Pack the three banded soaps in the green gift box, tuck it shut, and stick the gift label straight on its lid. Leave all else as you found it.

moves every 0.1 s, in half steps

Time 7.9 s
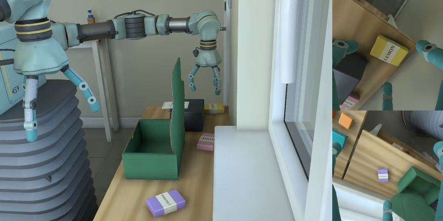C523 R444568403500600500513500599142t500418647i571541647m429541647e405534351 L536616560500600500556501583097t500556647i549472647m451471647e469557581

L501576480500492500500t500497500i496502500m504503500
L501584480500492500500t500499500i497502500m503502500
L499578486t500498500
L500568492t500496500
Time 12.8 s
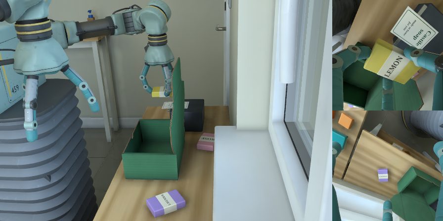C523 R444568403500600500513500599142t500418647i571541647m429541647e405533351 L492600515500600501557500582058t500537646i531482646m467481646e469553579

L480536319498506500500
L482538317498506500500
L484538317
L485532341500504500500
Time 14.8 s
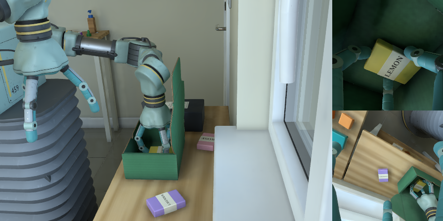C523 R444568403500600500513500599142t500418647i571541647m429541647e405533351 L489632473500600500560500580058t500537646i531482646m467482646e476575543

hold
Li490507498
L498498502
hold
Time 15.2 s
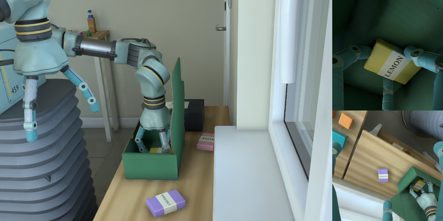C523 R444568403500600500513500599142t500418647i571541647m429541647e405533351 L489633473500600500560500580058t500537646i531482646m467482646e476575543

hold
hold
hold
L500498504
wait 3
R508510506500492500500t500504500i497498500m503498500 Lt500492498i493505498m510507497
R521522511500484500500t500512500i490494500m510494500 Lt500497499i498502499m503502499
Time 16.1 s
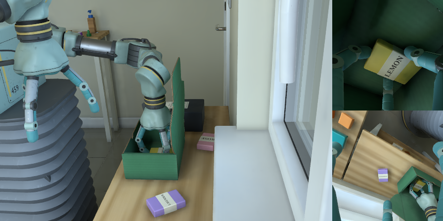C523 R444568403500600500513500599142t500419647i570540647m430540647e405533351 L490633474500600500560500580058t500537646i531482646m467482646e476575543

R531534512500476500500i490494500m510494500 L498488502t500501500i501500500m499500500
R535540514500474500500t500510499i491495499m509495499 L498472502t500502500i502499500m498499500
R535540516500472500500t500506500i491495500m509495500 L498432502t500503500i503498500m497499500e508464498
R535540516500472498500t500505500i490495500m510495500 L498392506t500504500i504498500m497498500
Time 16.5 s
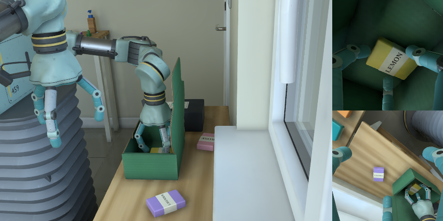C523 R450575405499600500498500600114t500434647i556532647m444532647e409536352 L490628474500600500560500580064t500540646i534481646m464480646e476574543

R535540516500472498500t500505500i496498500m504498500 L497370522500504500500t500512500i511493500m490494500
R535540514500472498500t500506500i496498500m504498500 L497370546500506500500t500516500i515491500m487491500
R535542516500472500500t500503500i500499500m500499500 L495392582498512500500m489493500
R535542516500472500500t500504501i488493500m512493500 L495416618498516500500t500507500
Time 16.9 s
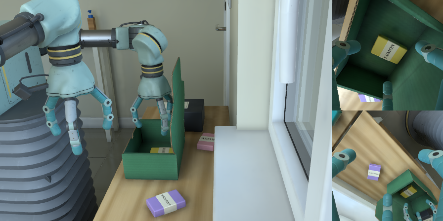C523 R455581407500600501484499599103t500439647i551530647m449530647e413538353 L489610480500600499563500578095t500556646i548473647m452472647e477562548

R537540516500472500500t500501500i498499500m502499500 L495440653498520500500
R537540516500472498500t500503500i496498500m504498500 L494454673496524500500m499499500
R535540516500472498500i504502500m496502500 L492462685496526500500
R535540514500472498500 L492464687496526500500
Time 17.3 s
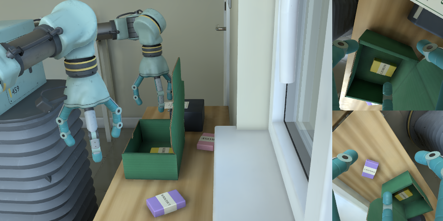C523 R461588409500600501470499595096t500442647i548528647m452528647e417541355 L489603505500600497572502570098t500557646i549472646m451472646e473556571

R535540514500472500500 L496466682498526500500
R537540514500472500500 L504468674498526500500
R535542514498472500500 L524476649498526500500
R535542514500472498500 L549480619498526500500
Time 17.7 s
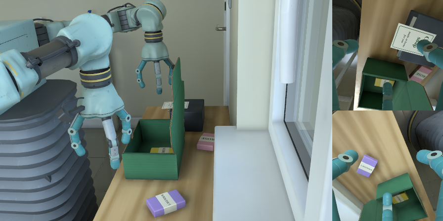C523 R467594411499600500456500590098t500442647i549528647m451528647e422544357 L490599531500600496581503559098t500557646i549472646m451471646e461552594

R535542514500472498500 L586488575498526500500
R537542512500472498500 L618494537498526500500
R537542512500472500500 L644502500498526500500
R537542510500472500500 L657506473496526498500
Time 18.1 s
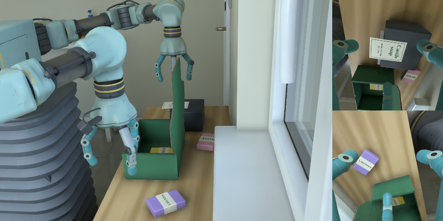C523 R472600413500600500445500584098t500442647i549528647m451528647e426546360 L504599537499600494587504549098t500557646i549472646m451471646e460549594

R535542512500472500500 L647514446496526496500
R535540512500472498500 L626520423496526496500
R535540514500472498500 L590532395498526496500
R535540514500472498500 L555540373498526496500
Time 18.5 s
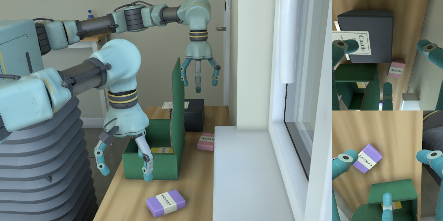C523 R477607415500600500433500575098t500442647i549528647m451528647e430549363 L525601528498600492593505537098t500557646i549472646m451471646e470549576

R535540512500472500500 L522550351498526496500
R535542512500472500500 L499554334496526496500
R535542512500472500500 L484558325496526496500
R533540514500474498500e521516519 L479556331496524496500e519550371
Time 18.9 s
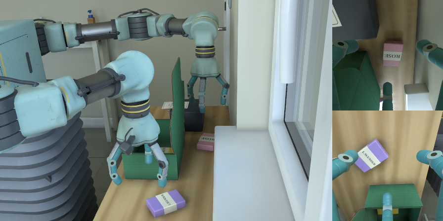C523 R484614417500600500422500563098t500442647i549528647m451528647e434552366 L528610502498600491597504522098t500557646i549472646m451471646e476553558

R525528511500480498500e521516519 L481542373496518498500
Re513508511 L486524425
L492508468498504498500
hold
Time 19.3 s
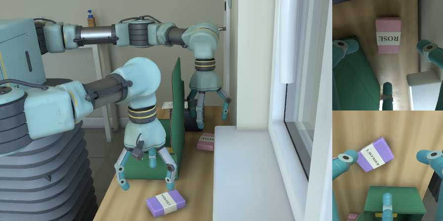C523 R486617418500600500418500557098t500442647i549528647m451528647e436553368 L526615489498599490599503517098t500557646i549472646m451471646e478557546

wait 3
R498498500
hold
R496496500 L496496502
hold
hold
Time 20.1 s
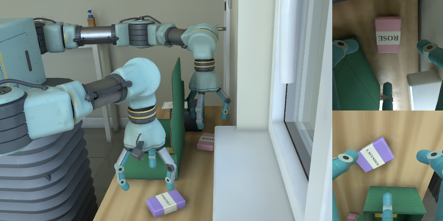C523 R486617418500600500418500557098t500442647i549528647m451528647e436553368 L526615489499599490599503516098t500557646i549472646m451471646e478558546

hold
R514522499t500505500i497498500m503498500
R528546496t500506500i491495500m509495500
R536568494500502500500
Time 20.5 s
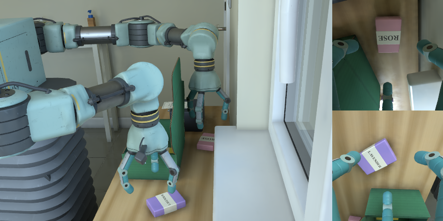C523 R488621417500600500418500557088t500447647i545526647m456526647e437555369 L526615489499599490599503516098t500557646i549472646m451471646e478558546

R534574494i496498500m504498500
R524570497i498499500m502499500
R512564499t500501500 L496496500
R502544502t500504500
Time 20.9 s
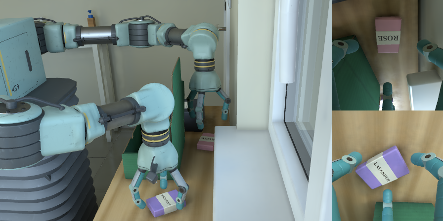C523 R492630417500600500418500558082t500448647i542524647m458524647e439561371 L526615489499599490599503516098t500557646i549472646m451471646e478558546

Rt500504500
R498508502t500505499i493496499m507496499
Rt500502500i499500500m501500500
hold
hold
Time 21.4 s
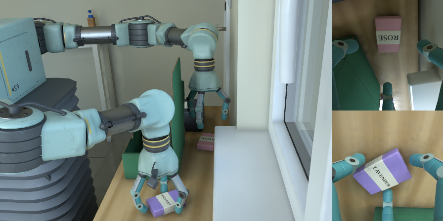C523 R492634417500600500418500558077t500453647i540523647m460523647e439563371 L526615489499599490599503516098t500557646i549472646m451471646e478558546

Ri502501500m498501500
hold
R498496502
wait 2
Rt500509500i493496500m507496500
R498496502t500512500i490494500m510494500
Rt500512500i489494500m511494500
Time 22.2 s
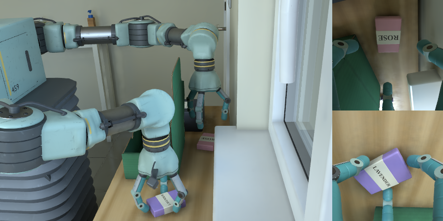C523 R492634417500600500418500558066t500460647i536521647m464521647e439563371 L526615489499599490599503516098t500557646i549472646m451471646e478558546

Rt500506500i490494500m510494500
Rt500503499i497498499m503497499
Rt500507497i492495497m508494497
Rt500512496i487493495m514492495
Rt500513496i486492495m515491495
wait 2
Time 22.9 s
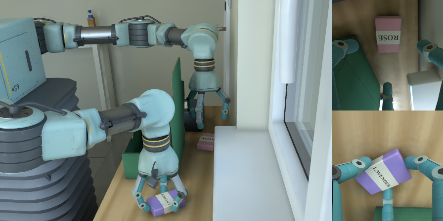C523 R492634417500600500418500558058t500464646i532518646m467519647e439563371 L526615489499599490599503516098t500557646i549472646m451471646e478558546

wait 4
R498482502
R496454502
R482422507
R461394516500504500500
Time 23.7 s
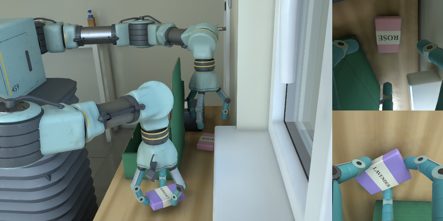C523 R492629417500600500418500558058t500464646i531518646m467519647e439561371 L526615489499599490599503516098t500557646i549472646m451471646e478558546

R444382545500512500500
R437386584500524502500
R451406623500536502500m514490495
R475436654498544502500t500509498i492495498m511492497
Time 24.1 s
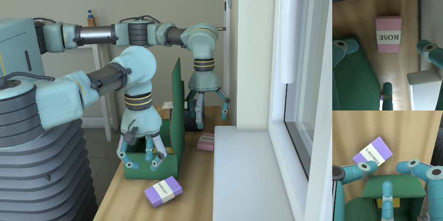C523 R484612429500600500426500567031t500475643i520511642m480511643e440552371 L526615489499599490599503516098t500557646i549472646m451471646e478558546

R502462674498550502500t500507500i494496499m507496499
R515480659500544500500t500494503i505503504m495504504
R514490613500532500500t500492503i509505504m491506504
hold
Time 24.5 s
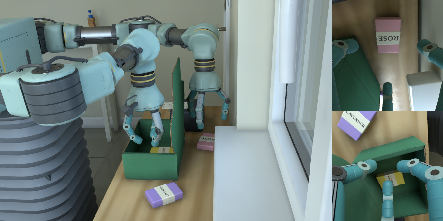C523 R485608451500600499442500582038t500472646i523513646m477513646e452551388 L526615489499599489599503516098t500557646i549472646m451471646e478558546

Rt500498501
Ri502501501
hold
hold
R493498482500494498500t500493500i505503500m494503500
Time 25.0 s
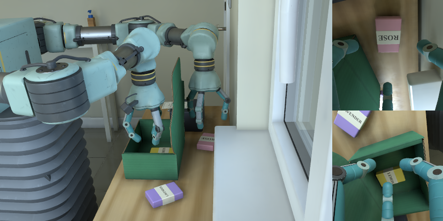C523 R485608452500600500444500583043t500471646i526515647m475515646e453552390 L526615489499599490599503516098t500557646i549472646m451471646e478558546

R490498465502490498500t500485500i512507500m487507500
R485498449502484496500t500478500i519511500m481511500
R483498441504482496500t500479500i519511500m481511500
R483498439504482496500
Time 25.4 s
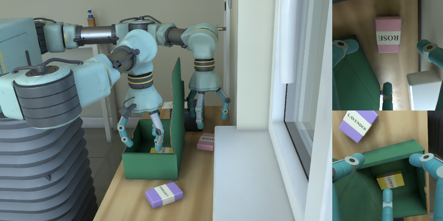C523 R484608448501600500440500580076t500453647i539523647m461523647e450552385 L526615489499599490599503516098t500557646i549472646m451471646e478558546

R483500439504482496500m493504500
R485500441504482498500
R487502441504482498500
R491504442502482498500
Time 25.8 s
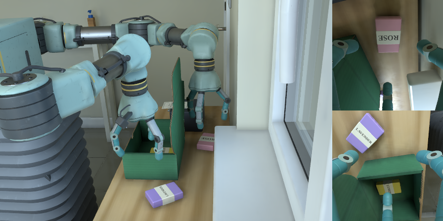C523 R482609439503600503432500574097t500443647i549528647m451528647e443552376 L526615489499599490599503516098t500557646i549472646m451471646e478558546

R495508444502482496500
R501514446502482496500
R505518448504482496500
R511524449504482496500
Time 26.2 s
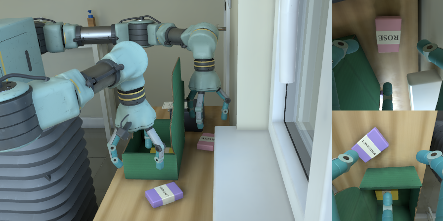C523 R482611429504600505425500566097t500443647i549528647m451528647e438553370 L526615489499599490599503516098t500557646i549472646m451471646e478558546

R517526451504482494500
R519528453502482494500
R520528455502482494500
R514520467
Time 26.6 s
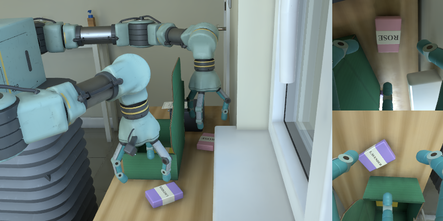C523 R485615422506600507419501559097t500443647i549528647m451528647e434555366 L526615489499599490599503516098t500557646i549472646m451471646e478558546

hold
hold
R498498500500498500500
R498498500
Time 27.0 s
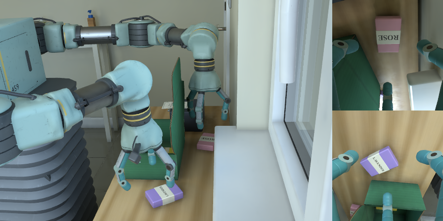C523 R486617419507599508417502556097t500443647i549528647m451528647e433556365 L526615489499599490599503516098t500557646i549472646m451471646e478558546

hold
hold
R509524514498502500500t500505500i497498500m504498500
R517548525t500506500i496498500
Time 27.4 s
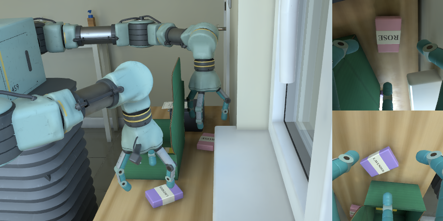C523 R487618420507599508417502556094t500445647i548527647m452527647e433556365 L526615489499599490599503516098t500557646i549472646m451471646e478558546

R524570533496502500500i496498500m504498500
R524574533t500503500i496498500m504497500
R519570525t500504500i496498500m504497500
R513562519498500500500t500504500i496498500m504498500
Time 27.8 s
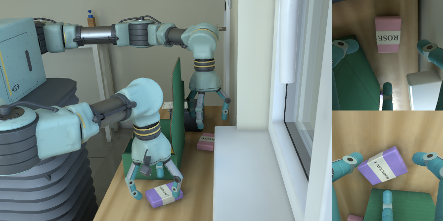C523 R490628424507600506417502556084t500450647i544525647m456525647e437562369 L526615489499599490599503516098t500557646i549472646m451471646e478558546

R507544512i495497500m505498500
Ri498499500m502499500
Rt500504499i495497499m505497499
Rt500501500i501500500m499500500
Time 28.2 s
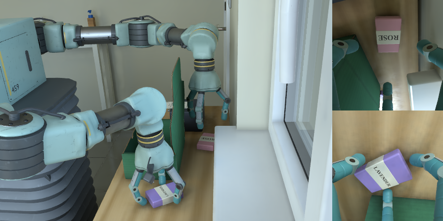C523 R491634425506600506417502556074t500454646i539523646m461522646e439566371 L526615489499599490599503516098t500557646i549472646m451471646e478558546

Rt500499500
hold
Rt500504500i496498500m504498500
Rt500512500i489494500m510494500
Rt500512500m510494500
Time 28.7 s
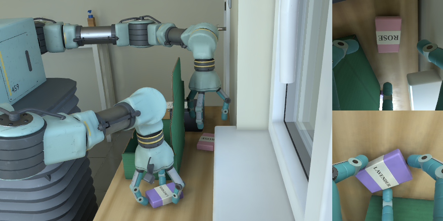C523 R491634425506600506417502556063t500461647i535520647m465520647e439566371 L526615489499599490599503516098t500557646i549472646m451471646e478558546

Rt500512500i489494500m510494500
Rt500501499i497499499m503499499
Rt500505498i492495497m508495497
Rt500509497i487492495m514492495
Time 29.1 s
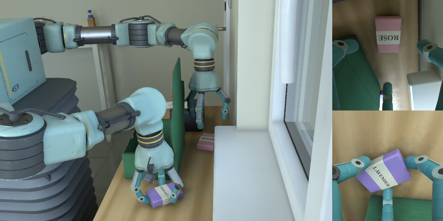C523 R491634425506600506417502556059t500462646i532518646m467519646e439566371 L526615489499599490599503516098t500557646i549472646m451471646e478558546

Rt500511497
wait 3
Rm512492497
hold
hold
R496492500
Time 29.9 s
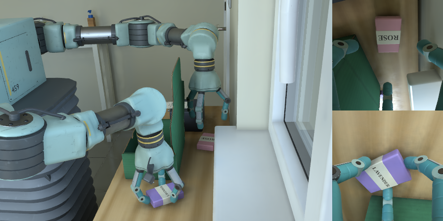C523 R491634425506600506417502556058t500463646i532518646m468519646e439566371 L526615489499599490599503516098t500557646i549472646m451471646e478558546

R494472498
R488446493
R477414487500502500500m512491496
R467394488500506500500
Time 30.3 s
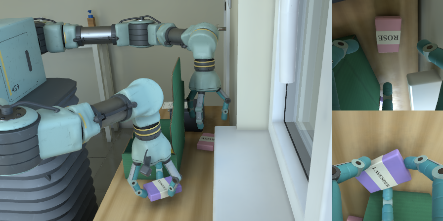C523 R490627424506600506418502557058t500463646i531518646m467519646e438563370 L526615489499599490599503516098t500557646i549472646m451471646e478558546

R463394526500518500500
R466408576500530500500
R475428628500542500500
R485444659500548500500
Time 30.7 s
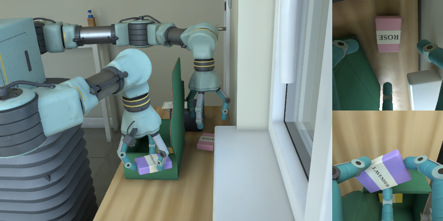C523 R485613434507600505427502568058t500463646i531518646m467519646e440556371 L526615489499599490599503516098t500557646i549472646m451471646e478558546

R500458672500552500500
R512468678500554500500
R528480679500556500500
R538488670500554500500
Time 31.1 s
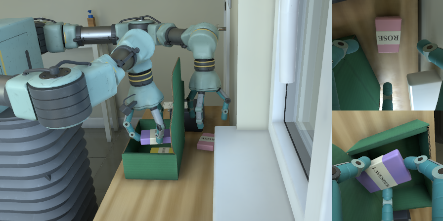C523 R487609456508600502445502584058t500463646i531518646m467518646e453554391 L526615489499599490599503516098t500557646i549472646m451471646e478558546

R531494628500540500500
R518498577
R506498534
hold
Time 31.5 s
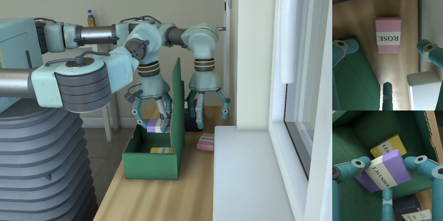C523 R491609473508600501461503592058t500463646i531518646m467518646e460555407 L526615489499599489599503516098t500557646i549472646m451471646e478558546

hold
Ri489493497m512490496
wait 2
R498496498
R498498496
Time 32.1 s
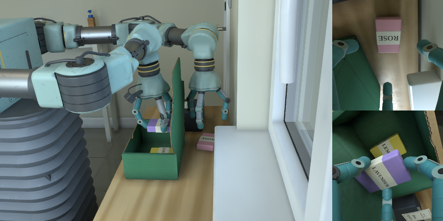C523 R491609473508600501461502592058t500463646i531518646m467518646e460555407 L526615489499599489599503516098t500557646i549472646m451471646e478558546

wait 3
R498496500
hold
hold
R498532500
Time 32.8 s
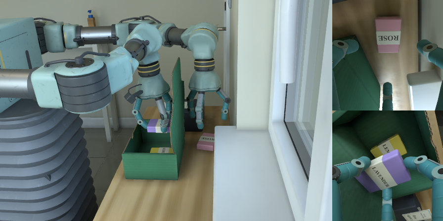C523 R491609473508600501461502592058t500463646i531518646m467518646e460555407 L526615489499599490599503516098t500557646i549472646m451471646e478558546

R498568500
R496596498
R498600498
R496584498
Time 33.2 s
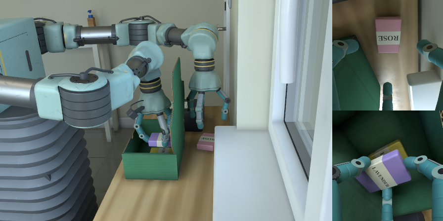C523 R491622472508600501461502592058t500463646i531518646m467518646e459562407 L526615489499599490599503516098t500557646i549472646m451471646e478558546

R496562500
R496536500
Ri491493497m512490496
R498504500
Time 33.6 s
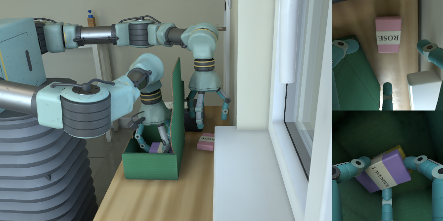C523 R491628472508600501461502592058t500463646i531518646m467518646e459568407 L526615489499599490599503516098t500557646i549472646m451471646e478558546

hold
R498498500500502500500
hold
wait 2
Rt500508498i493495498m509493497 L498508500t500495500i496502500m504502500
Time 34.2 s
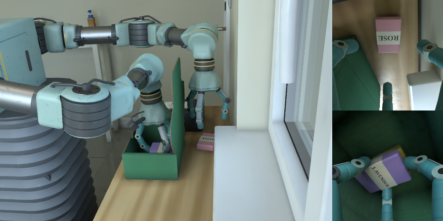C523 R491628473508600501462502592058t500462646i531517646m467518646e459568407 L526615489499599490599503516098t500557646i549472646m451471646e478558546

Rt500503499i498498499m503497499 L498518500t500494500i495503500m505503500
R498492500t500499500i501500500m499500500 L500526500502498500500
R498478500t500498500i502501500m498501500 L500530500i495503500m504503500
R498440500t500497500i503502500m497502500 L500532500t500498500i496502500m504503500
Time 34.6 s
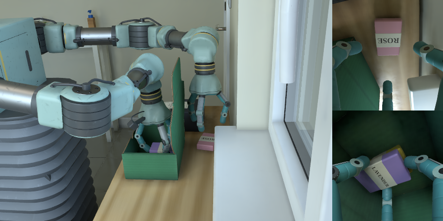C523 R491628473508600501462502592061t500461646i532518646m466519646e459568407 L526617489499599490599503517088t500552646i545474646m455474646e478559546

R496400496502498500500t500496500i504502500m497502500 L500532500t500496500m504502500
R481372485512496497500t500495500i505504500m496503500 L500532502502498500500i496502500m504502500
R464366468524492495500 L500530502i499501500m501500500
R449372441542484492500 L498530500t500496500i495503500m505503500
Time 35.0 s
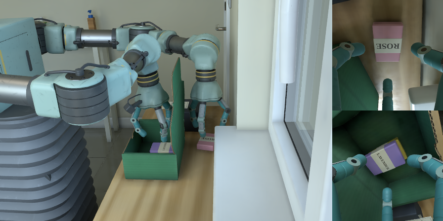C523 R490615472509600503461500592070t500456646i537521646m462521646e458559403 L527623489499600491598503518079t500548646i541476646m459477646e478562545

R447380415557478487500i502501500 L498528498t500499500i501500500m499500500
R470380394567474484500 L498524498i501499500m499500500
R499378382573472484500 L498522500i502499500m498499500
R525372376575472484500 L498520500
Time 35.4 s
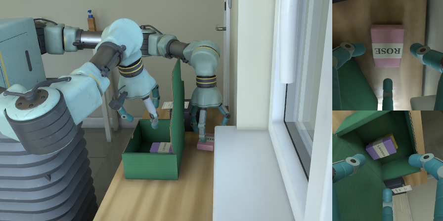C523 R484595459513592537449474582073t500455646i539522646m461522646e445561378 L527627489499600491598503518077t500547646i541477646m460477647e477565544

R539372378577472484500 L498520502
R549380381577472482500 L498520502
R558398391577472482500 L498518502
R579446411575472482500 L498518502
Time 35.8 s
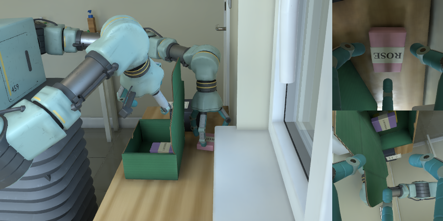C523 R491576442511570571436451558074t500455646i539522646m461522646e432566365 L527631489499600491598503518078t500547646i541477646m459477647e477567544

R599496436573474482500 L498516502
R586524465555480485500 L498512502
R559524483535488490500 L498508502
R526512495
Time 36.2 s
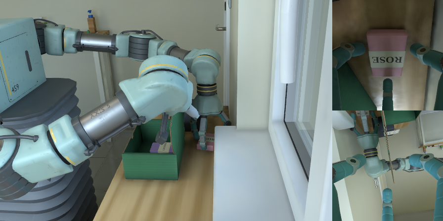C523 R503575434505545589427441534074t500455646i539522646m461522646e435573369 L527633489499600491598503518078t500547646i541477646m459477647e477568543

hold
hold
hold
hold
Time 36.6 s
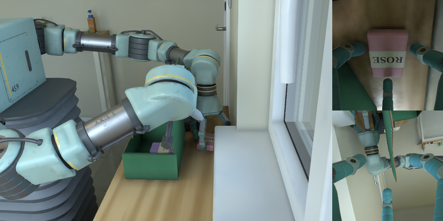C523 R505576434505540591425441530074t500455646i539522646m461522646e435574370 L527633489499600491598503518078t500547646i541477646m459477647e477568543

hold
R498496506
L496498504
hold
